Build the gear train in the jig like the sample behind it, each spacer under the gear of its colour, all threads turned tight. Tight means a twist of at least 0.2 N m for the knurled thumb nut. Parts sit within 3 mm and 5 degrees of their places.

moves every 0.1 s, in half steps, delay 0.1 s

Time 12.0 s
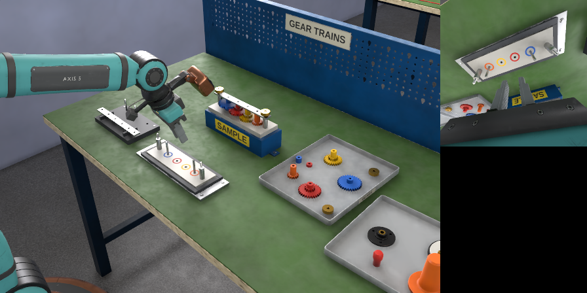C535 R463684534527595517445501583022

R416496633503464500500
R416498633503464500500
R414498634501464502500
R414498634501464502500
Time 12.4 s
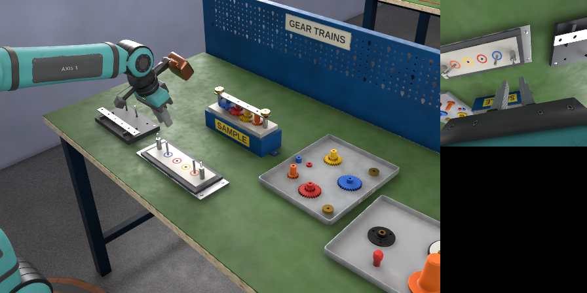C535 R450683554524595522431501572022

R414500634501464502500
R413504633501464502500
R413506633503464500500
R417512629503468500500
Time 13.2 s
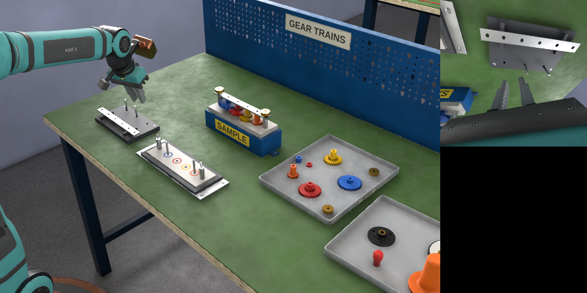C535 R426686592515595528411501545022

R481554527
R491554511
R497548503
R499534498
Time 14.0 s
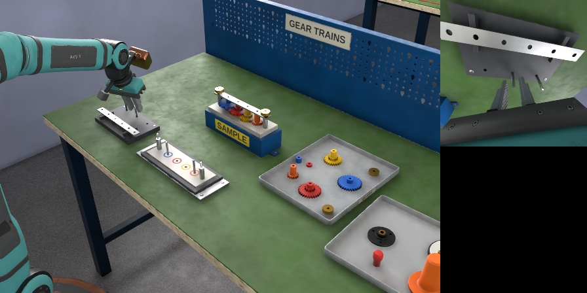C535 R422698599514595529409500542022

hold
hold
R499498498500500500478
hold
hold
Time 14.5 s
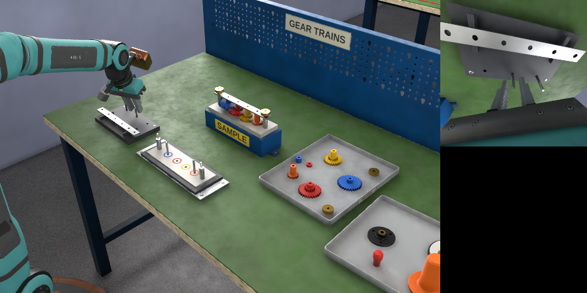C535 R422699599514595529409500542021

hold
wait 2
R500480497
R500458497
R504426492500502500500
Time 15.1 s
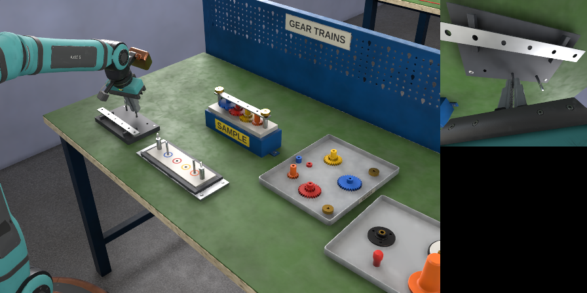C535 R422698599514595529409500542004

R510404484500504500500
R520396465500510500500
R534402443500516500500
R550418414500522500500
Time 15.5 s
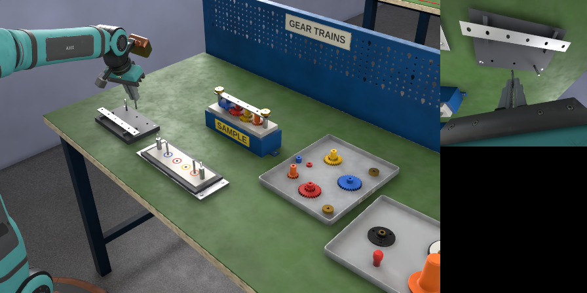C535 R424685596514595529410500544004

R565436391500528500500
R575456372500530500500
R579474364500532500500
R582488358499532498500
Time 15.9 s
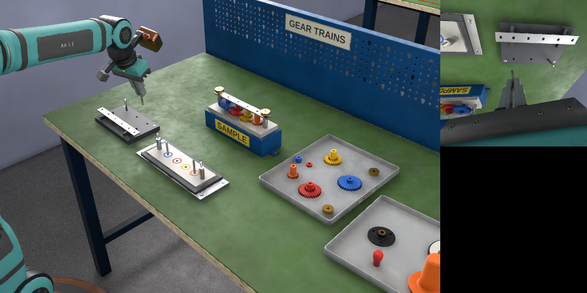C535 R433676581517595527417499556004

R584496357499534498500
R584498357499534498500
R583500356499534498500
R583504356499534498500
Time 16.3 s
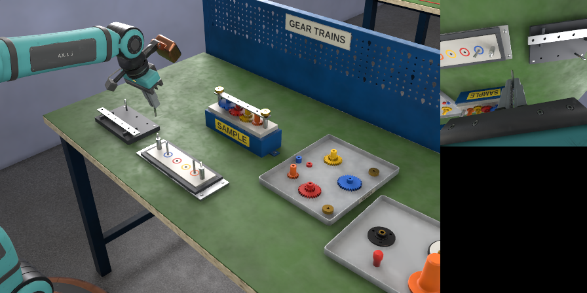C535 R446675560522595524428499569004

R583508356499534498500
R581518360497532500500
R578526365497530500500
R566540385499524498500
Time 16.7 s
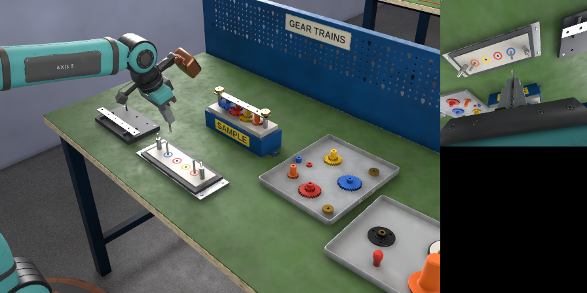C535 R458676540525595520441499580004

R551552408499516498500
R532564439499510498500
R517570465
R507564484
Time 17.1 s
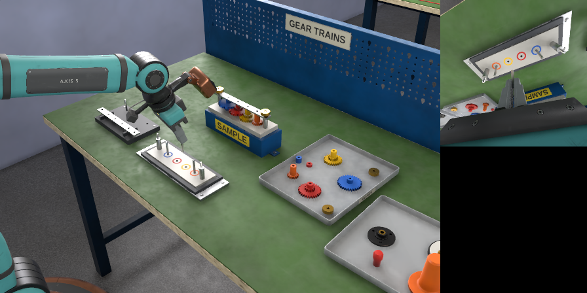C535 R466684526527595517448499585004

R502550493
R500532497
R499518498
R499510498
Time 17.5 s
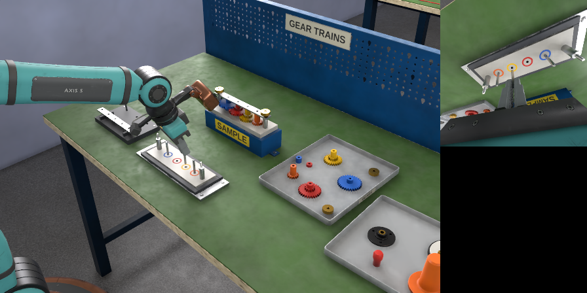C535 R467692525527595517449500586004

hold
hold
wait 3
R499500498
R499502498
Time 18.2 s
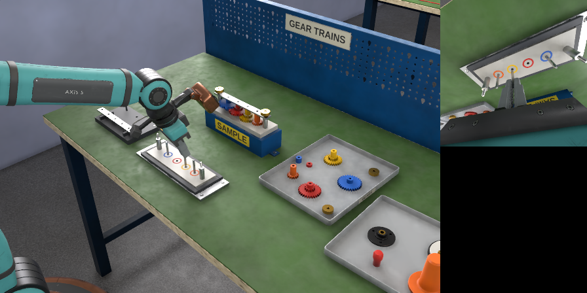C535 R467693525527595517449500586004

R499506498
R499508498
R499510498
R499510498
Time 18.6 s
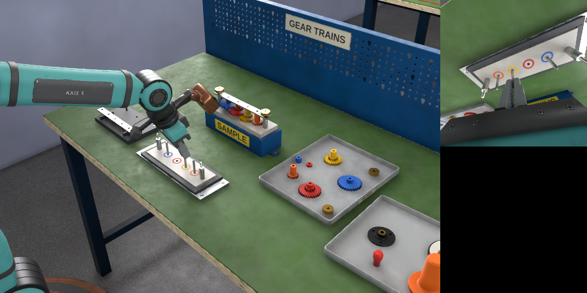C535 R467694525527595517449500586004

R499510498
R499512498
R499512498
R499510498
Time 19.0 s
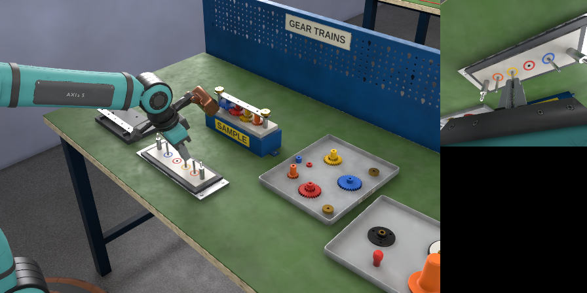C535 R467696525527595517449500586004

hold
hold
hold
R499500498500500500512
hold
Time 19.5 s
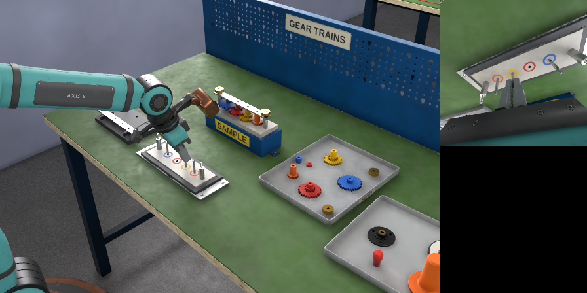C535 R467697525528595517449500586004

hold
hold
R497486500
R497464500
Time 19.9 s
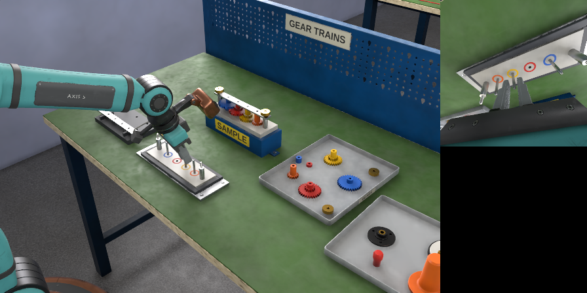C535 R467697525527595517449500586016

R494446505
R489436515500498500500
R475438539500494500506
R455446568500488500500
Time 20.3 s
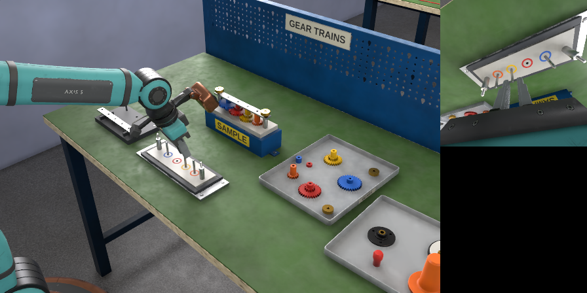C535 R466691526527595517448500586016

R437458597500480500500
R424470618500474500500
R417482629500470500500
R412490636502466499500
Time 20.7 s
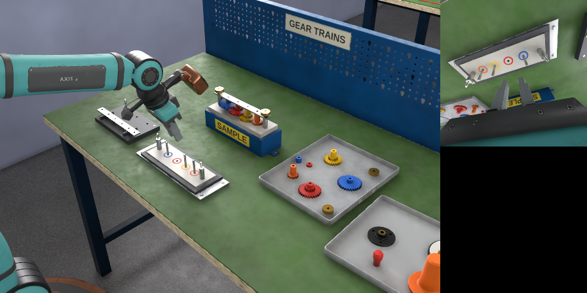C535 R459685537526595519442500581022

R411494637502466499500
R408498637503464500500
R408498637501464502500
R409498638501464502500
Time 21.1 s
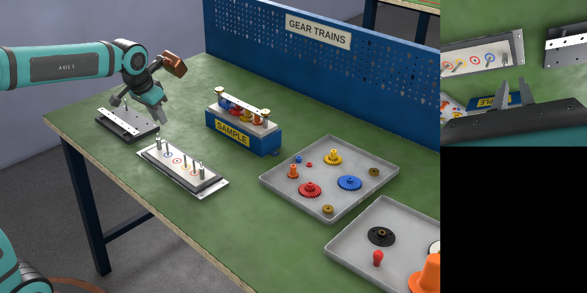C535 R446683558524595522429501570022

R409498638501464502500
R409500638501464502500
R409502638503464500500
R409506638503464500500
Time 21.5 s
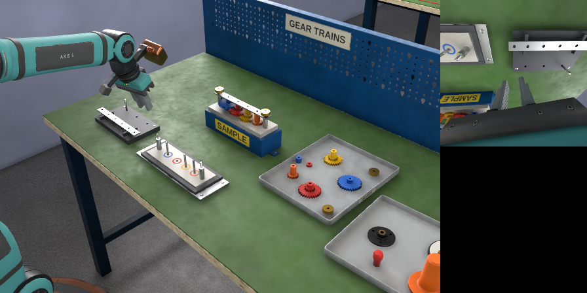C535 R433683578519595526417501556022

R411510634503466500500
R415518629501470502500
R426526611501476502500
R441536588501484502500
